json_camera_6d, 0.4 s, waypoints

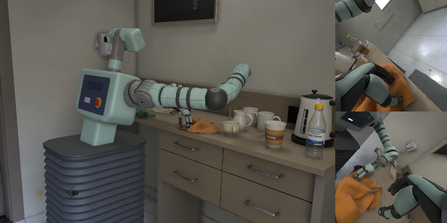R 256 -52 1596, -12 90 41, -59 -40 70, 40, tips 12 13 105, 17 65 105, 4 65 105. L 88 79 1670, -2 98 20, -61 -17 77, 35, tips 12 -15 104, 17 -62 105, 4 -62 105. Base. Camera 1259, 2 -98 -20
{"right": {"position": [0.256, -0.052, 1.596], "rotation": [-0.797, 0.158, -0.583, -0.592, -0.395, 0.702], "gripper": 0.040, "thumb": [0.012, 0.013, 0.105], "index": [0.017, 0.065, 0.105], "middle": [0.004, 0.065, 0.105]}, "left": {"position": [0.088, 0.079, 1.670], "rotation": [-0.790, 0.109, -0.603, -0.613, -0.168, 0.772], "gripper": 0.035, "thumb": [0.012, -0.015, 0.104], "index": [0.017, -0.062, 0.105], "middle": [0.004, -0.062, 0.105]}, "base": [0.000, 0.000, 0.000]}

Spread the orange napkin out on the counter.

{"right": {"position": [0.257, -0.052, 1.596], "rotation": [-0.797, 0.158, -0.583, -0.593, -0.386, 0.707], "gripper": 0.040, "thumb": [0.012, 0.012, 0.105], "index": [0.017, 0.065, 0.105], "middle": [0.004, 0.065, 0.105]}, "left": {"position": [0.087, 0.081, 1.671], "rotation": [-0.790, 0.113, -0.602, -0.613, -0.165, 0.773], "gripper": 0.025, "thumb": [0.013, -0.020, 0.104], "index": [0.017, -0.056, 0.105], "middle": [0.004, -0.057, 0.105]}, "base": [0.000, 0.000, 0.000]}
